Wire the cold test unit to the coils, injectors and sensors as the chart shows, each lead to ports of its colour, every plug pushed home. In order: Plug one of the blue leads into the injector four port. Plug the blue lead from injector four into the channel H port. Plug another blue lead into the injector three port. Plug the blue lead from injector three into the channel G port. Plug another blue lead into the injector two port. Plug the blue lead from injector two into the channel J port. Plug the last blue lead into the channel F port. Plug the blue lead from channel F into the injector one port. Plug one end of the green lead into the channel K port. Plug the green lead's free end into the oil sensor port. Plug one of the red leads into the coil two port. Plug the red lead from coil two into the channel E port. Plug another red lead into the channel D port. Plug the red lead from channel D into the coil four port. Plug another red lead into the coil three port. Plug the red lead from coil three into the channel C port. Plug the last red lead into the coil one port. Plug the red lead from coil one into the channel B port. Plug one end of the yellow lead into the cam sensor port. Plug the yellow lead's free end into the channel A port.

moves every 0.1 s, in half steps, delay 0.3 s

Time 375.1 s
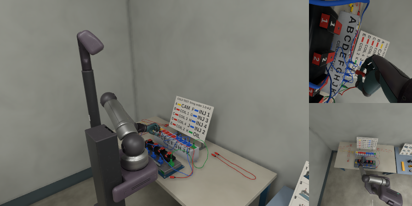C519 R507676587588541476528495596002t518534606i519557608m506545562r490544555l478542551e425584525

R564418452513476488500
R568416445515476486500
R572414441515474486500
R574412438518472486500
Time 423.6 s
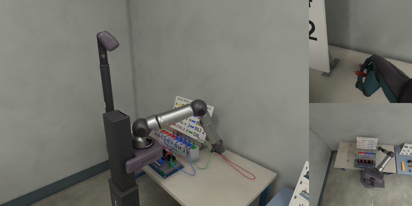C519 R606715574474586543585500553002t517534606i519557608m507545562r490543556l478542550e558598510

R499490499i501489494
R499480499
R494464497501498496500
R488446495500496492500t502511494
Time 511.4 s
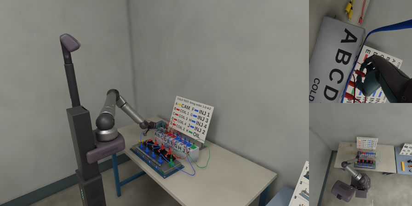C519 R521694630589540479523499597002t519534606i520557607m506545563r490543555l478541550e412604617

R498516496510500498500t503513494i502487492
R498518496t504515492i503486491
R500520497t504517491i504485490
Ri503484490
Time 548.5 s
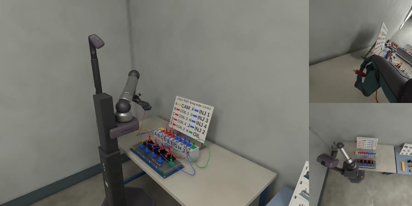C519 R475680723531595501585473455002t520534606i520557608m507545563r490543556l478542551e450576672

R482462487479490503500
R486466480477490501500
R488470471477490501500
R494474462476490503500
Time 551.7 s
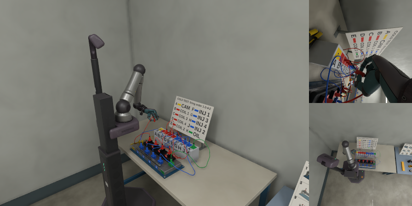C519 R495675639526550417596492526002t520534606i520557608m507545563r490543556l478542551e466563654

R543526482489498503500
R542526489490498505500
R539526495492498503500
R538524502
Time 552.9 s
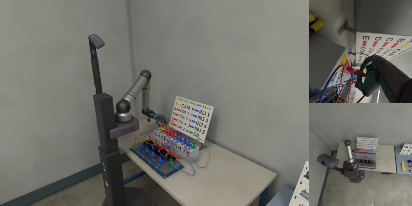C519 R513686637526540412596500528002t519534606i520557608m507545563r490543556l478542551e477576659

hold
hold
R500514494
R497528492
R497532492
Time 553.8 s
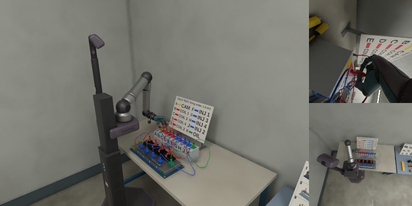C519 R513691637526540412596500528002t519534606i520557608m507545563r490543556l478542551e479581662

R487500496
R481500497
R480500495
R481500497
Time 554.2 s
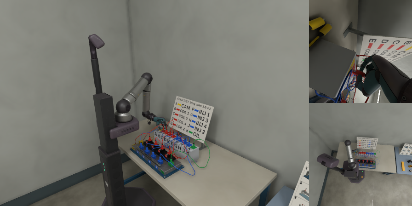C519 R512693637526540412596500529002t519534606i520557608m507545563r490543556l478542551e479582663

hold
R500500497
R513500498
R520498499
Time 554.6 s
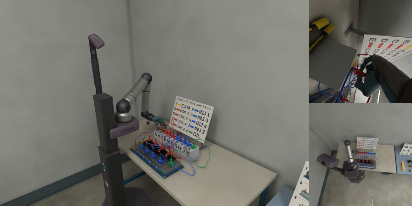C519 R509693636526540412596500529002t519534606i520557608m507545563r490543556l478542551e478582663

R523496499
R518486500
R511478499
R504486498
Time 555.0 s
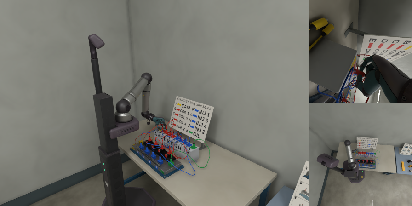C519 R512693637526540412596500528002t518534606i520557608m507545563r490543556l478542551e479582663

R501500496
R498512496t502508496i500492495
R500516497
R500516497
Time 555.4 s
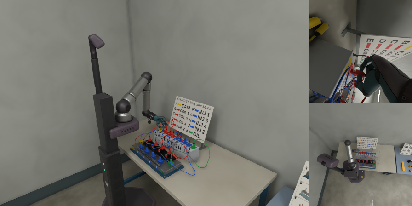C519 R513691637526540412596500528002t519534606i520557608m507545563r490543556l478542551e479580661

R500514497
R499510499501500496500
R500506500504500493500
R497506500504500490500
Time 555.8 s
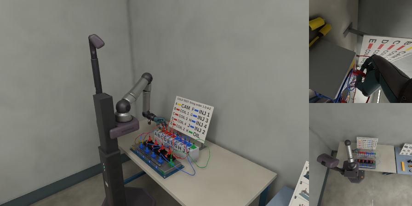C519 R513693637526540412596500528002t520534606i519557607m507545563r490543556l478542551e479582663

R497508500502500491500t501510496i502490495
R497508497503500494500t501512495i502488494
R499506499t502513493i503487492
Rt503515492i503485491
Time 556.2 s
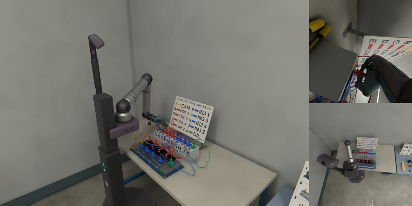C519 R513694637528540413596495528002t519534606i519557607m507545563r490543556l478542551e479585664

Rt504517491i504484489
Ri504483489
hold
hold
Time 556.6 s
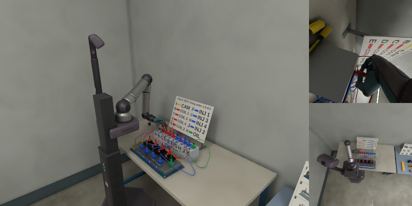C519 R513695637528540413596494528001t518535605i518557607m507545563r490543556l478542551e479585665

R498508496500500497500
R498514496503500494500
R498518496
R498520496
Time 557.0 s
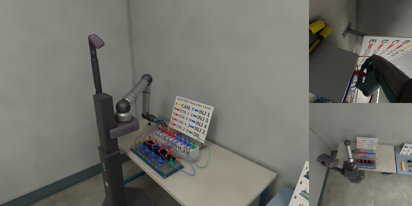C519 R513695637528540413596493528001t518535605i519557607m507545563r490543556l478542551e479586665

R498518496
R500516494
hold
hold
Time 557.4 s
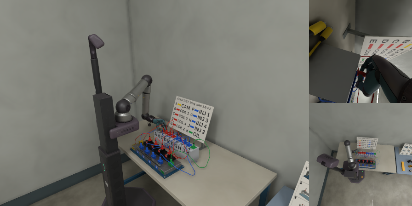C519 R513697637529540413596491528001t517535605i519557607m507545563r490543556l478542551e479588667

hold
R500504497497500506500t503509496i502490495
R501496499495500512500t501500500i500499500
R503496500t500498501i500502500
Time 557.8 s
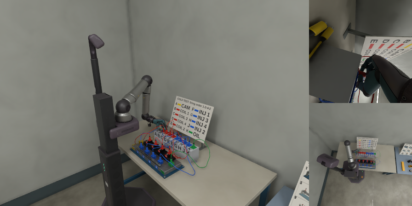C519 R513697637530540413595491528001t517535605i519557607m507545563r490543556l478542551e479588667

Rt500496501i500503500
R501498499t500493499i499510499m500499503r500499502l500499501
Rt500490500m500499507r500497503l500500503
R497498503t500493501i499506500m500498507r500498506l500499503
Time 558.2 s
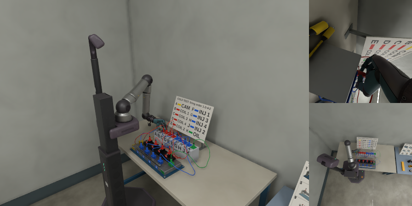C519 R513696637528540413596495528004t517533606i518559608m507545563r490543556l478542551e479587665

R495494509t500499501m500500506l501498505
R493488520m500500505r500500503l501498504
R490478529501500501500r500500502l500500503
R488462535503502500500r500500502l500500502
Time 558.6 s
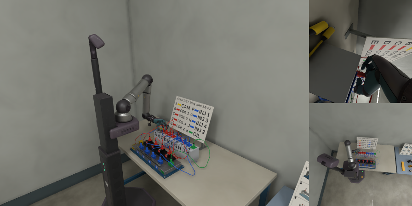C519 R513696638527540412596496528017t517524606i517568607m507543570r490540562l478540555e479586665

R488448535506504500500t499494500i499506500r500500502
R489440528511510497500t498487507i498517510r500500502
R491438519517516496500t498484513i498518514r500500502l501500501
R495444509524524494500t498487513i499512511
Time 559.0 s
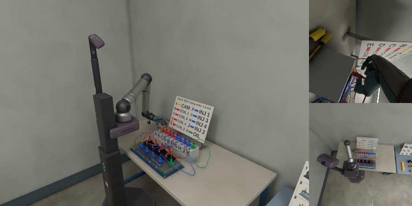C519 R511691643527541413596496528017t517524606i517570608m507543574r490540564l478539558e477582664

R496454504528528493500
R497464503531530490500
R497470503532532488500
R496478504532532488500t501499500
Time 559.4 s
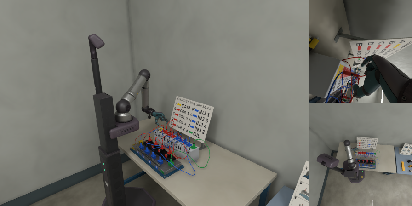C519 R510683646519550415598491516044t514507621i515588622m507543574r490540566l479539559e475572658

R497484506532532488500
R496490510530532487500
R496496513530532487500t500499500
R497502516529532486500
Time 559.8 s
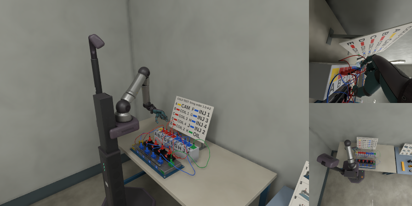C519 R509679647508563423599483497044t515506621i515588622m507543574r490540566l479539559e474567653

R497508519529532486500
R498514523527530484500t499500500
R499520526527530484500
R500522527527530484500
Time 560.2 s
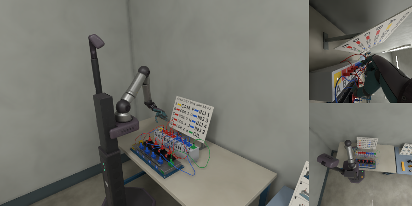C519 R508680651501575434595478476045t515505621i515588622m507543574r490540566l479539559e475566651

R500524527526528486500
R500524527526528486500
R499526528525528487500
R500524530525528487500
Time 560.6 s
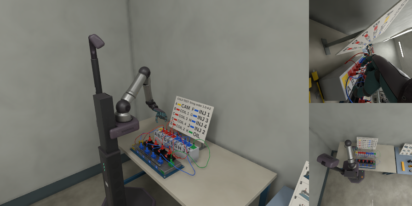C519 R508683656498584446587475458045t514506621i515588622m507543574r490540566l479539559e476568652

R502522528525528487500
R501520525522526487500
R503518524522526487500
R501514523523526489500
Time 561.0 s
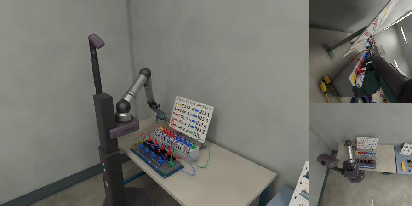C519 R508688661497591458577475441045t514506621i515588622m507543574r490540566l479539559e477570654

R501512523523526489500
R501510520523526489500
R501510520523526486500
R501510520523526486500
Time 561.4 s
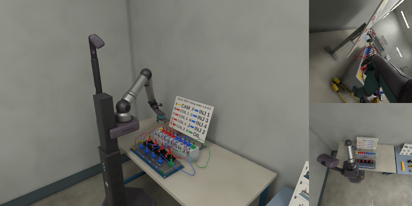C519 R508691666498595470566479428045t514506621i515588622m507543574r490540566l479539559e478572655

R500512518523526486500e495500503
R498514520525526487500
R498514520526526486500
R497516521526528486500
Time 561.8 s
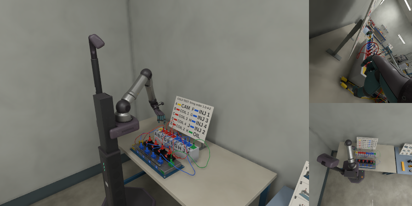C519 R509693670502598482553484417045t514506621i515588622m507543574r490540566l479539559e478572655

R497518521526528486500
R495522520526526486500
R495526517523524486500
R498534511521520489500
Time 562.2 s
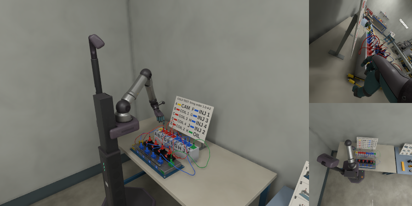C519 R509696674508600495539493408045t514506621i515588622m507543574r490540566l479539559e478572655

R500542503515516492500
R504550493510510495500
R506556484505506497500
R507556480
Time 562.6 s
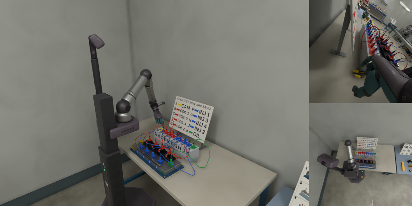C519 R508700677514599505529500404045t514506621i515588622m507543574r490540566l479539559e478574656

R506552478
R505540483
R504528487
R502516491
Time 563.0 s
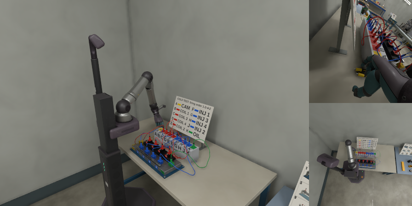C519 R510710675516598507525503403045t514506621i515588622m507543574r490540566l479539559e481580660

hold
hold
R500500497
hold
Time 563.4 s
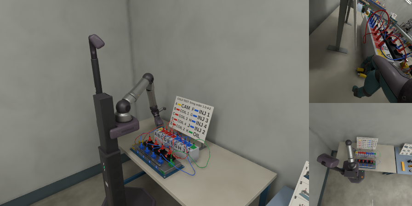C519 R510714674516598507525503403045t514506621i515588622m507543574r490540566l479539559e482583661

hold
R501502496
R501508493
R502516489
R504524487
R505528486e505524512
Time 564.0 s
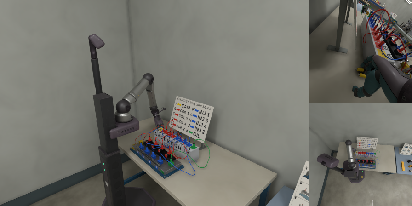C519 R510714673516598507525503403045t514506621i515588622m507543574r490540566l479539559e482583661

R504528487e502520513
R501524490
R498520496
R493512502
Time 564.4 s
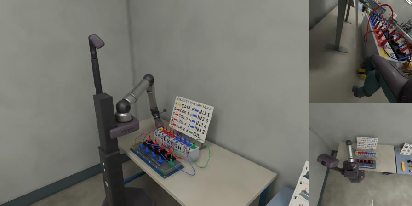C519 R511718672516598507525503403045t514506621i515588622m507543574r490540566l479539559e483586662

R489506509
R480502520
R472500526
R466500532
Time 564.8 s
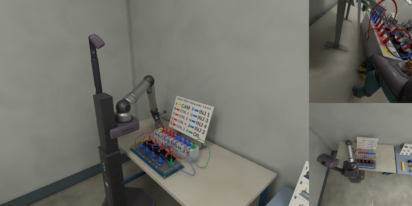C519 R510721672516598507525503403045t514506621i515588622m507543574r490540566l479539559e483588663

R462500533
R462500533
R459500533
R459498533
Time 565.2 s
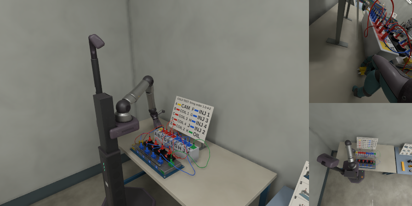C519 R506721677516598507525503403045t514506621i515588622m507543574r490540566l479539559e481589666

R458498532
R456498531
R458500529
R456500528
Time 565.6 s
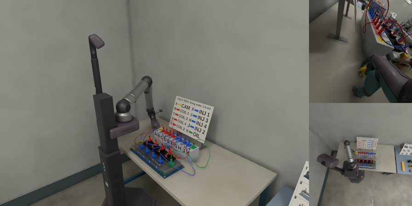C519 R499721683516598507525503403045t514506621i515588622m507543574r490540566l479539559e478590669

R458500527e476508518
R464498522e478504515
R473494516e482502511
R485486508e490492502
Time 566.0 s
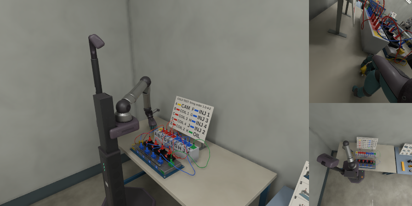C519 R492721688516598507525503403045t514506621i515588622m507543574r490540566l479539559e474592671

R496474502
R503456497
R504442496
R503440494
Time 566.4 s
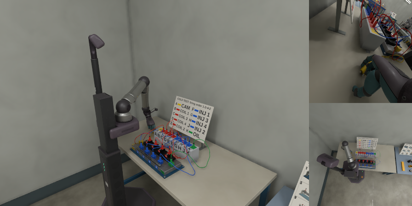C519 R489720690516598507525503403045t514506621i515588622m507543574r490540566l479539559e472591673

R501448496
R500466497
R500480497
hold
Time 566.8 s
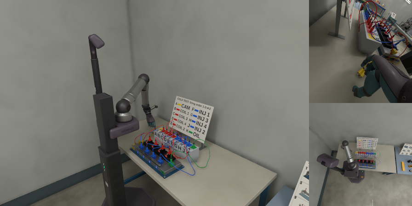C519 R489711689516598508525503403045t514506621i515588622m507543574r490540566l479539559e472584669

hold
hold
hold
R500498497500498500500
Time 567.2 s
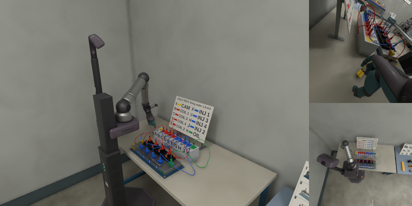C519 R489709689516598507525503403045t514506621i515588622m507543574r490540566l479539559e472582668

R500498497500496500500
R500498494500490497500
R500498492501484496500
R498498490501480493500
R498496487501476493500
R497496489501474493500
